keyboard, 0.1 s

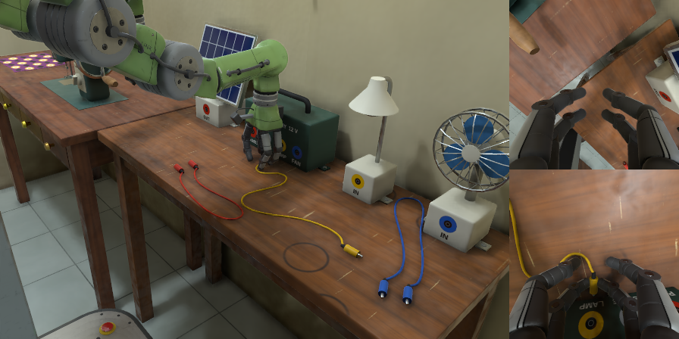R 30 505 999, -2 100 -1, -54 -1 84, 36, tips 19 -26 147, 18 25 147, -18 11 147, -18 -14 148. L -327 387 1284, 3 100 5, 100 -3 4, 24, tips 18 20 147, 18 -20 147, -18 -20 147, -18 20 146. Base. Camera 522, 1 47 88, 100 -2 0

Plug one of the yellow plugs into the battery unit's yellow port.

R> r3
